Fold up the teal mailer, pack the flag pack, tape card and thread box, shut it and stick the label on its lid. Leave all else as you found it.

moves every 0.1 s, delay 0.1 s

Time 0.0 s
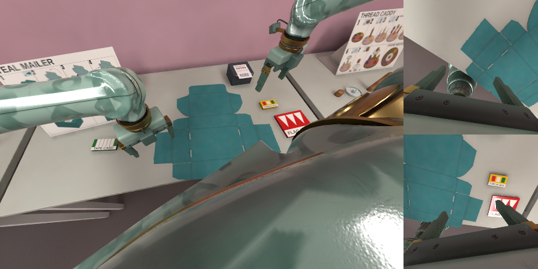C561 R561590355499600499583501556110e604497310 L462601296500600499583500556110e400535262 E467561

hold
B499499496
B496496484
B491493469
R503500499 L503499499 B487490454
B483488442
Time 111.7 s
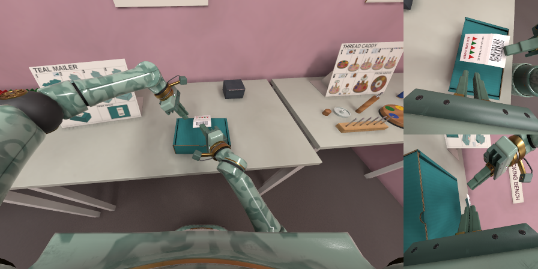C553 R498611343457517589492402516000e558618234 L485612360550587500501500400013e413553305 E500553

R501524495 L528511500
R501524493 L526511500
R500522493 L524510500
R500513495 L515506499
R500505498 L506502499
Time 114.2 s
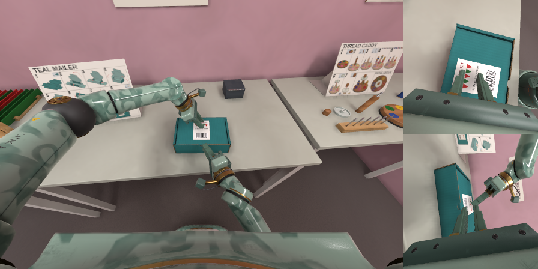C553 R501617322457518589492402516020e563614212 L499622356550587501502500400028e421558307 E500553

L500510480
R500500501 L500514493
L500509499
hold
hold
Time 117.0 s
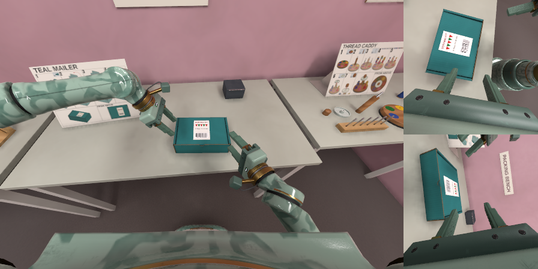C553 R524599320457517589492402516060e585610213 L472603336550587501501500400060e388546292 E500553

done
